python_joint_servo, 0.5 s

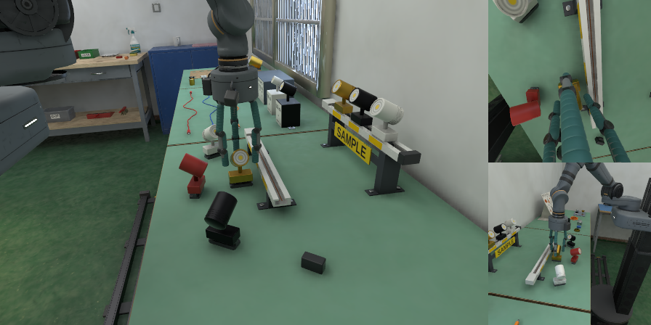R joints -27 -15 48 107 -7 30 -88, 472 315 76, -1 0 -100, 85 53 -1, 65. Torso joints 843. Camera 411 -356 382, 10 90 -44, 99 -13 -5
arm.servo_j([-0.464, -0.268, 0.836, 1.863, -0.126, 0.521, -1.538])
arm.gripper.move(0.065)
torso.move(0.843)

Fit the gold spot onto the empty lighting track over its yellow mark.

arm.servo_j([-0.464, -0.267, 0.837, 1.862, -0.126, 0.522, -1.538])
arm.gripper.move(0.014)
